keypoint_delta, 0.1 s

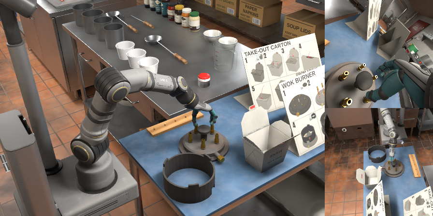R 114 893 1238, -1 100 0, 99 1 16, 52, tips 13 7 105, 20 73 106, 5 72 106. Base. Camera 1906, -3 55 83, 100 5 0

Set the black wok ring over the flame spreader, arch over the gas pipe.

R492485449518499487474501509t500510500i500489500m500488500 B500500500
